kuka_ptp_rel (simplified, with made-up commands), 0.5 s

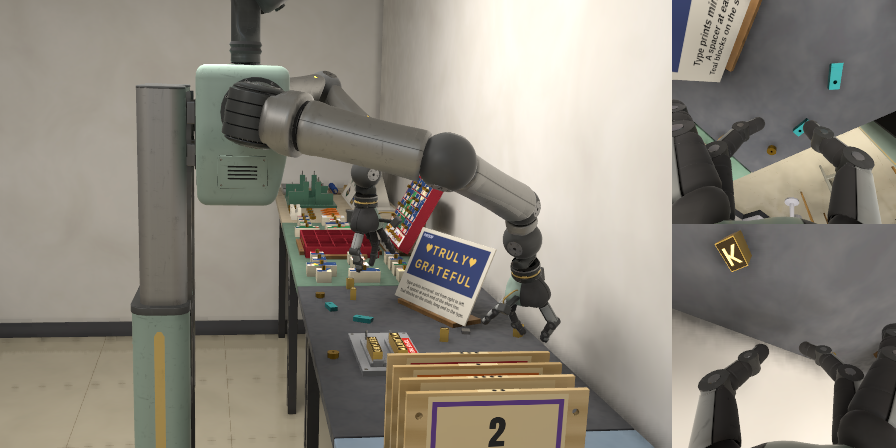R joints 80 28 -105 74 -46 -3 5, 664 -101 71, 26 29 -92, -66 75 5, 35, tips 0 -27 145, 23 102 129, 0 25 146, -23 103 129. L joints 105 60 -128 133 -68 -14 -150, 362 298 126, 3 4 -100, -62 -79 -5, 44, tips 0 32 145, 23 -103 129, 0 -30 147, -23 -102 129. Torso joints 810. Base. Camera 52 -1687 611, 11 98 -19, 99 -11 2

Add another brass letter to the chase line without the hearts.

R: PTP_REL {A1 -3.57, A2 -13.70, A3 3.14, A4 -7.62, A5 1.86, A6 -10.78, A7 12.94}
R: GRIP(35.2)
L: PTP_REL {A1 -0.04, A2 0.01, A3 -0.01, A4 0.00, A5 0.03, A6 -0.05, A7 -0.01}
L: GRIP(45.0)
